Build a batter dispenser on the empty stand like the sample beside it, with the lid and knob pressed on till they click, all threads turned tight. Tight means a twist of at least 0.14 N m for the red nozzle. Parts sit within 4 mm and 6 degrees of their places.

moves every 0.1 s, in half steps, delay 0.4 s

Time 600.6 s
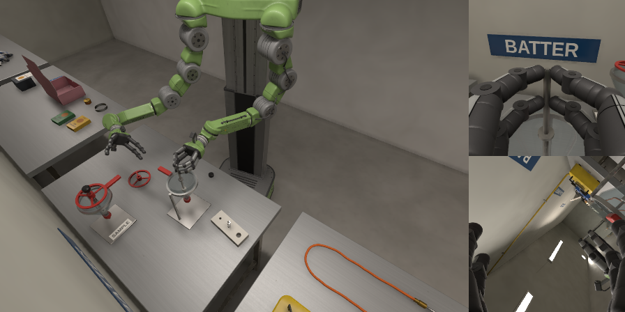C547 R375697439552500414565565539126t519426647i518574647m482574647r482426647e410688530 L437697413452502412412501548003t519510647i518490647m482491647r482510646e534695507

L502512502
L502510502
L502510502
L502510500
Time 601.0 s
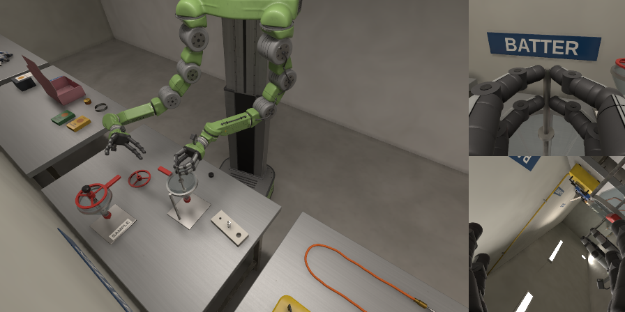C547 R375697439552500414565565539126t519426647i518574647m482574647r482426647e410688530 L437699413452502412412501548003t519510647i518490647m482491647r482510646e534695507

L502510500
L504510502
L504510502
L502510502
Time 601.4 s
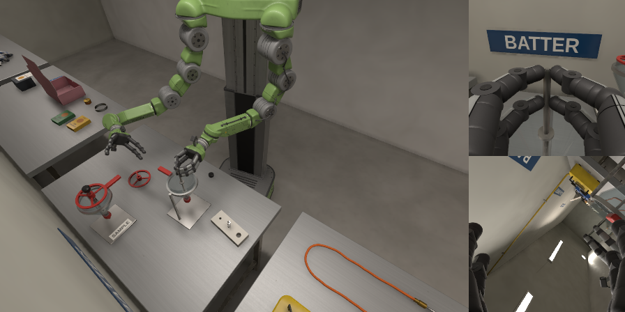C547 R375697439552500414565565539126t519426647i518574647m482574647r482426647e410688530 L437701413452502412412501548003t519510647i518490647m482491647r482510646e534696507

L502510502
L502510502
L502510502
L502508500
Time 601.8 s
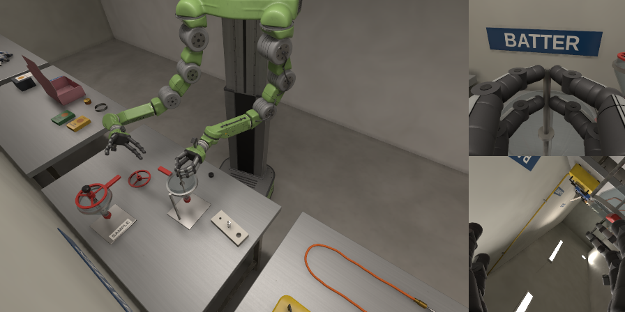C547 R375697439552500414565565539126t519426647i518574647m482574647r482426647e410688530 L437704413452502412412501548003t519510647i518490647m482491647r482510646e534697507

hold
hold
hold
Lt500496498i500506498m500505498r500495498
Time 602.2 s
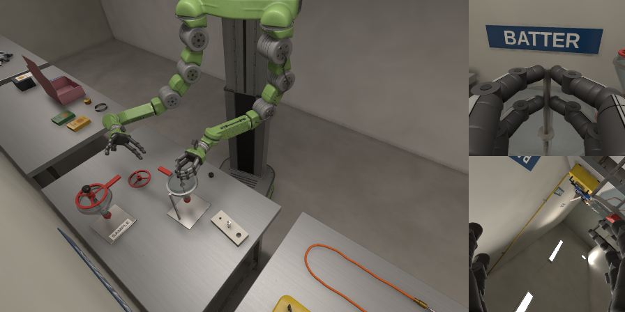C547 R375697439552500414565565539126t519426647i518574647m482574647r482426647e410688530 L437706413452502412412501548003t519510647i518490647m482491647r482510646e533697507

Lt500499500i500501500m500501500r500499500
Lt500501500i500499500m500499500r500501500
Lt500502500i500498500m500499500r500501500
Lt500502500i500498500m500498500r500502500
Lt500503500i500497500m500497500r500503500
Lt500507500i500493500m500492500r500508500
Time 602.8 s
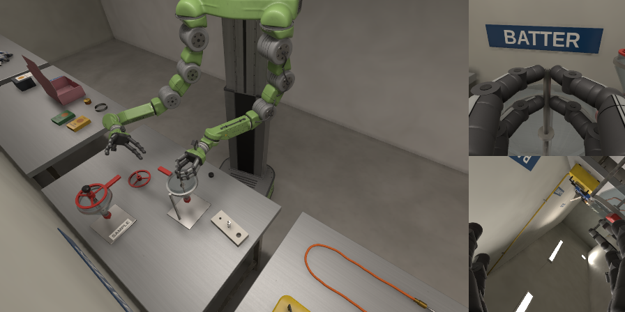C547 R375697439552500414565565539126t519426647i518574647m482574647r482426647e410688530 L437707413452502412412501548004t519510647i518490647m482490647r482511647e533697507

hold
Lr500504500
hold
hold
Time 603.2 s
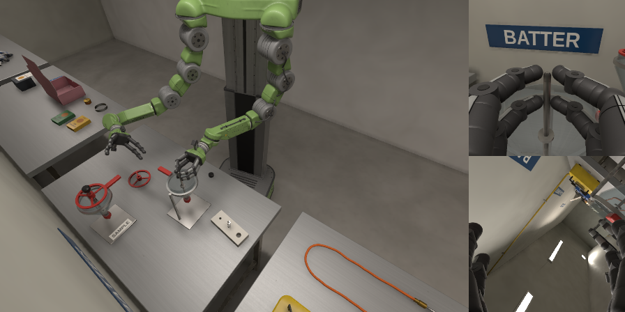C547 R375697439552500414565565539126t519426647i518574647m482574647r482426647e410688530 L437707413452502412412501548010t519513647i518487647m482488647r482513647e533697507

hold
hold
hold
L522488532
L543480559502498500500t500502500i500498500m500498500r500502500
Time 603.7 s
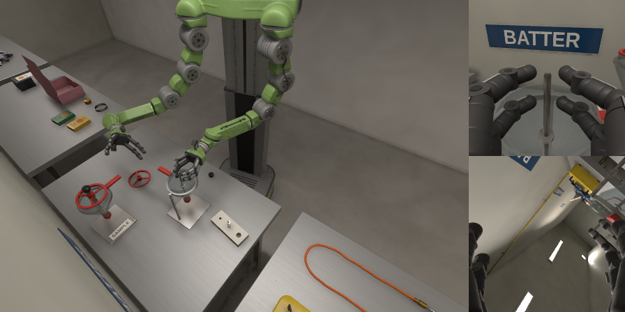C547 R375697439552500414565565539126t519426647i518574647m482574647r482426647e410688530 L437707413452502412412501548022t519519647i518481647m482481647r482519647e533697507

L572478564510490499500t500507500i500492500m500493500r500508500
L595482551516480498500t500513500i500487500m500487500r500513500
L609488533522472499500t500515500i500484500m500484500r500516500e562488529
L611494517526468499500e549486522
Re498498498 L600496494528466499500e526482515
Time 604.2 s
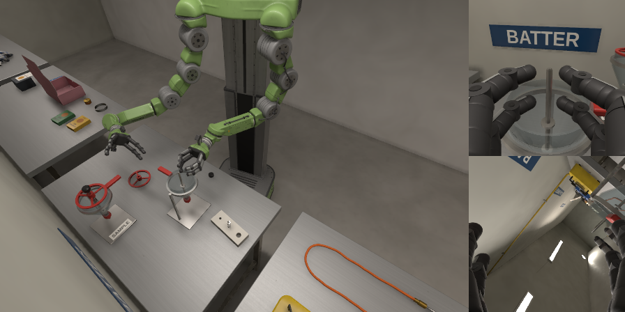C547 R375697439552500414565565539126t519426647i518574647m482574647r482426647e410688530 L442705420453503412412500547024t519520647i518480647m482480647r482520647e539697511

L589496473528464497500
L572496445530464496500
L553496423530464496500
L537504405530464498500
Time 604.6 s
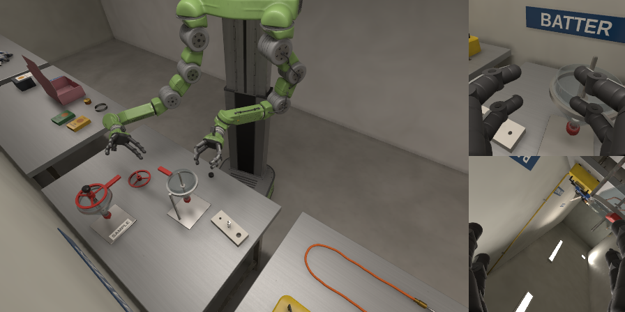C547 R375697439552500414565565539126t519426647i518574647m482574647r482426647e410688530 L464703426470519406405495530055t519536647i518465647m482465647r482535647e552694517

L524518398530464498500
L516546412528466499500
L512574432526470497500
L510598463522476497500
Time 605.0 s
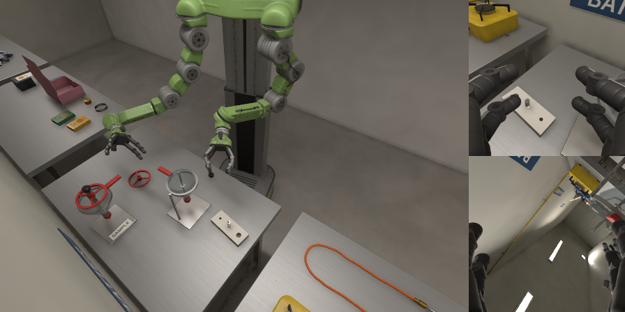C547 R375697439552500414565565539126t519426647i518574647m482574647r482426647e410688529 L478703413494538408400494505057t519536647i518463647m482463647r482537647e547691516

L506606483516482500500
L505602493512486501500
L505588489508490499500
L508566483
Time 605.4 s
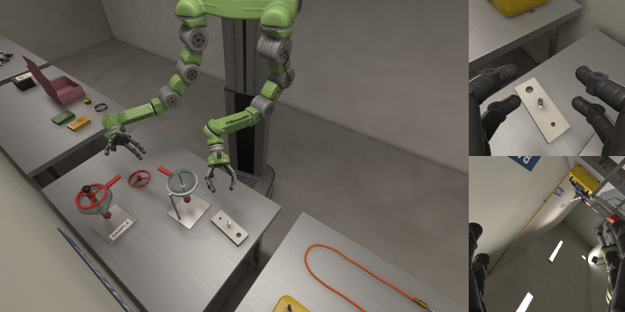C547 R375697438551500414565565539126t519426647i518574647m482574647r482426647e410688530 L481715397514555418402498482057t519536647i518463647m482463647r482537647e530689502

L510546479502498502500
L508524485
hold
hold
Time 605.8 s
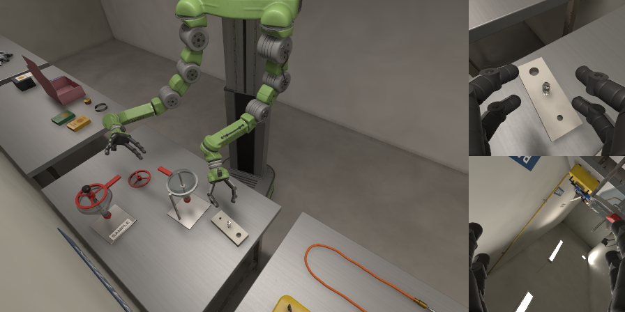C547 R375697439551500414565565539126t519426647i518574647m482574647r482426647e410688530 L482736394522561424404500472057t519536647i518463647m482463647r482537647e524691496

hold
L505518487500502500500t500497500i500503500m500503500r500497500
L509538475t500491500i500509500m500509500r500492500
L512546468t500487500i500513500m500512500r500488500
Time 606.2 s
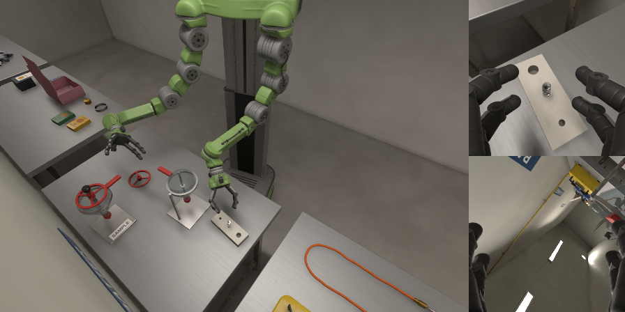C547 R375697439552500414565565539126t519426647i518574647m482574647r482426647e410688530 L483740392522561424404500472057t519536647i518463647m482463647r482537647e523691494

L510544469t500488500i500513500m500513500r500488500
L509538475t500496499i500505499m500505499r500495499
L508530481t500493498i500510497m500511497r500490498
L508522485t500498500i500502500m500503500r500497500
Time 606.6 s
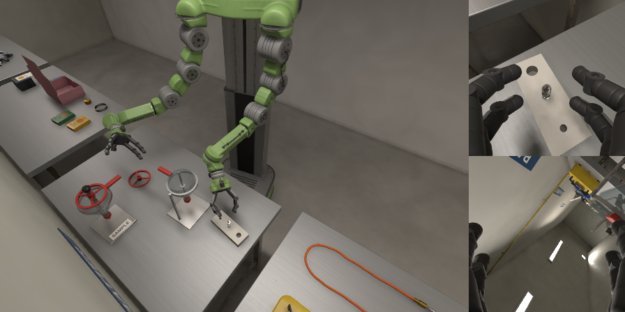C547 R375697439551500414565565539126t519426647i518574647m482574647r482426647e410688530 L484745388522561424404500472046t519531647i518468647m482468647r482532647e522692492

L507516489t500497499i500505499m500504499r500496499
L505508493t500501501i500498501m500498501r500501501
L504504500
hold
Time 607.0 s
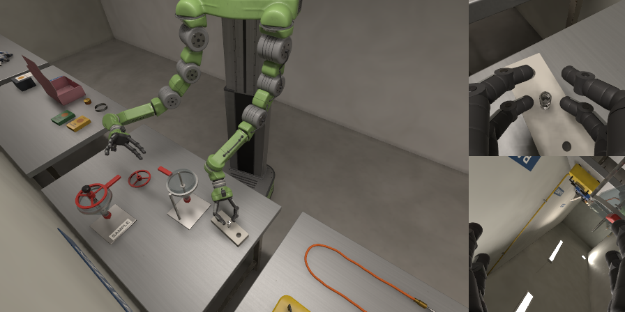C547 R375697439552500414565565539126t519426647i518574647m482574647r482426647e410688530 L485753383522561424404500472024t519520646i518480646m482480646r482521646e520692487

hold
Lt500497500i500502500m500502500r500497500
Lt500494500i500504500m500505500r500495500
Li500505500r500495500
Lt500495500i500504500m500505500r500495500
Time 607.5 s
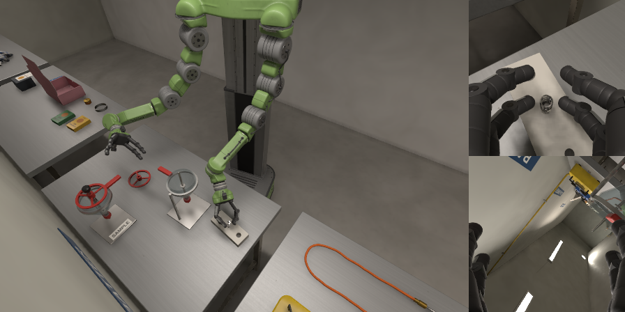C547 R375697439552500414565565539126t519426647i518574647m482574647r482426647e410688530 L486755381522561424404500472025t519521647i518479646m482479646r482521647e519692485

Lt500495500i500505500m500505500r500495500
Lt500495500i500505500m500505500r500495500
Lt500495500i500505500m500505500r500495500
Lt500495500i500505500m500499500r500499500
Lt500495500i500505500m500499499r500500499
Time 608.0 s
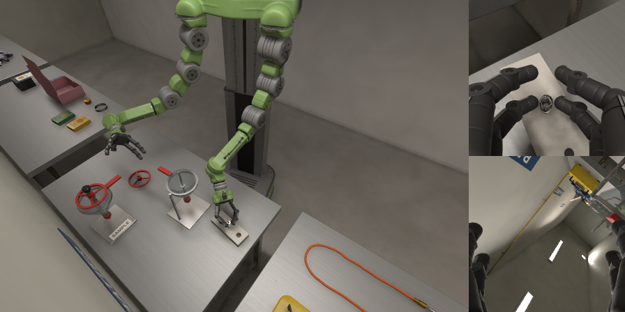C547 R375697439552500414565565539126t519426647i518574647m482574647r482426647e410688530 L486755381522561424404500473015t519515647i518484646m482484646r482516647e519692486

Lt500496500i500505500m500500499r500500499
L502494502i500505500
L500464504t500497499i500503499m500504499r500495499
L499430512500504500500t500496498i500505497m500506498r500493498
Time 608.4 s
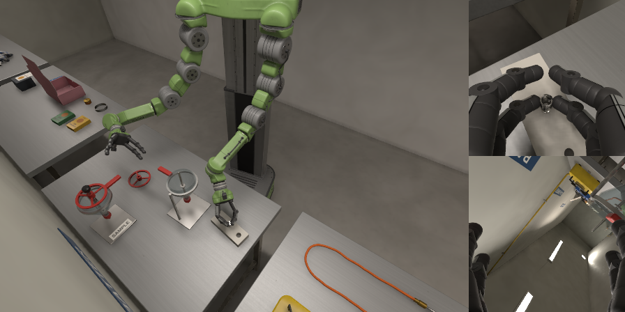C547 R375697439552500414565565539126t519426647i518574647m482574647r482426647e410688530 L486755381522561424404500473003t519508647i518489647m482486647r482514647e519692486

L496414537500510500500i500504497r500494498
L493414563500516500500
L491420580500522500500
L488426586500524500500
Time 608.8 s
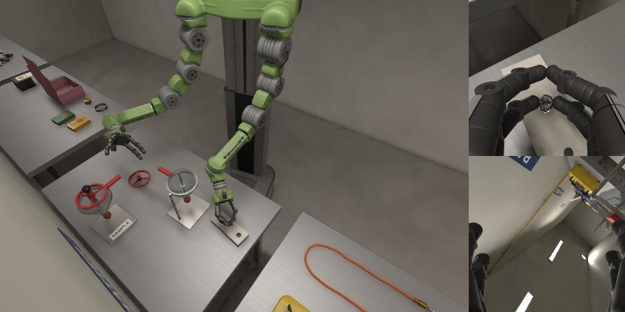C547 R375697439552500414565565539126t519426647i518574647m482574647r482426647e410688530 L485752382522561424404500473000t519506647i518492647m482485647r482514647e520692486

L484430588500524498500
L482430587500526498500
L476428581500528500500
L467424575500528500500
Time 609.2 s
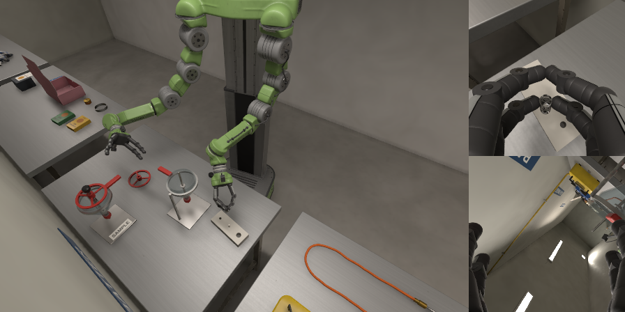C547 R375697439552500414565565539126t519426647i518574647m482574647r482426647e410688530 L483735393513562422401500483000t519505647i518492646m482486646r482512646e528691498

L455422564500528500500
L446420555500530500500
L436420540500530500500
L429420529500530500500t500498498
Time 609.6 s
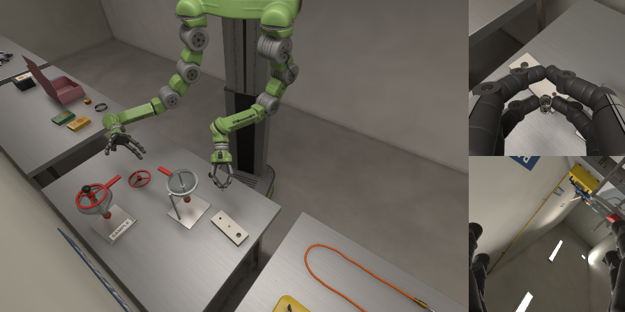C547 R375697439552500414565565539126t519426647i518574647m482574647r482426647e410688530 L479720411498562421400500502000t519505647i518492646m482486646r482512646e539689510

L421420515500530500500
L418424508500528500500
L423434499500526502500
L433446494500522502500
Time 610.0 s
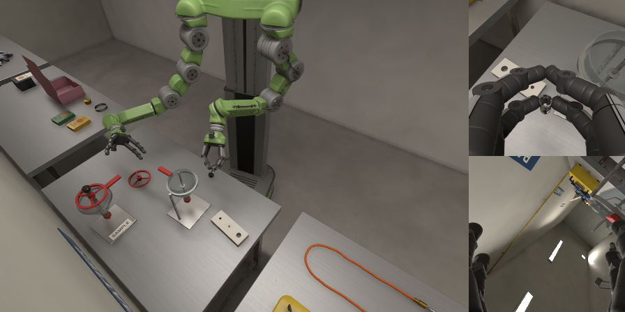C547 R375697439552500414565565539126t519426647i518574647m482574647r482426647e410688529 L467704422482561423403500523000t519505647i518492646m482486646r482512646e541686512

L450466484500516502500
L465484478500510500500i500503499
L484496484
L497498494
